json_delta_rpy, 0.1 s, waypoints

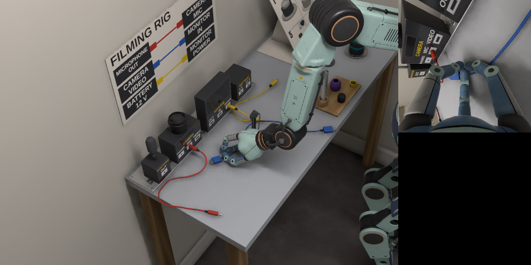R 552 202 16, 77 -14 -62, -61 12 -79, 3, tips 0 -10 147, 8 5 146, -8 4 146. Base. Camera 233 1287 1309, 24 -64 -73, -96 -25 -9

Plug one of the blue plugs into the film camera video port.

{"arm": {"position": {"x": -0.8, "y": -0.7, "z": -0.5}, "rotation": {"roll": -0.1, "pitch": 0.2, "yaw": 0.1}, "grip": 0.05, "thumb": {"thumb_x": 0.0, "thumb_y": 0.5, "thumb_z": -0.5}, "index": {"index_x": 0.5, "index_y": 1.1, "index_z": 1.0}, "middle": {"middle_x": -0.8, "middle_y": 4.9, "middle_z": 1.8}}, "base": {"forward": 0.2, "left": -0.3, "turn_left": 0.0}}
